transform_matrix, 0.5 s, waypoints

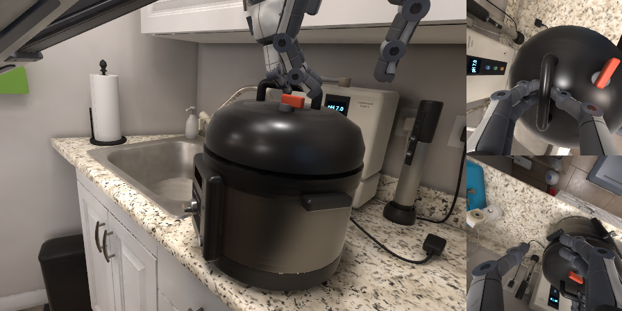R 466 -418 1286, 31 -13 -94, -40 88 -25, 48, tips 0 -33 145, 12 32 147, -12 32 146. L 633 -240 1257, 41 -17 -90, -90 -26 -36, 9, tips 0 15 144, 12 -12 146, -12 -11 146. Camera 187 -543 1286, 68 66 -31, 71 -70 7
right matrix: -0.863 -0.396 0.314 0.466 -0.452 0.882 -0.130 -0.418 -0.225 -0.254 -0.941 1.286; gripper: 0.048; thumb: 0.000 -0.033 0.145; index: 0.012 0.032 0.147; middle: -0.012 0.032 0.146
left matrix: 0.173 -0.896 0.408 0.633 -0.951 -0.259 -0.166 -0.240 0.255 -0.360 -0.898 1.257; gripper: 0.009; thumb: 0.000 0.015 0.144; index: 0.012 -0.012 0.146; middle: -0.012 -0.011 0.146

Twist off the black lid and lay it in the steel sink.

right matrix: -0.863 -0.396 0.315 0.465 -0.453 0.882 -0.131 -0.418 -0.226 -0.255 -0.940 1.286; index: 0.012 0.033 0.147
left matrix: 0.425 -0.793 0.437 0.631 -0.869 -0.492 -0.047 -0.240 0.252 -0.360 -0.898 1.272; gripper: 0.000; thumb: 0.000 -0.020 0.121; index: 0.012 0.017 0.130; middle: -0.012 0.019 0.129
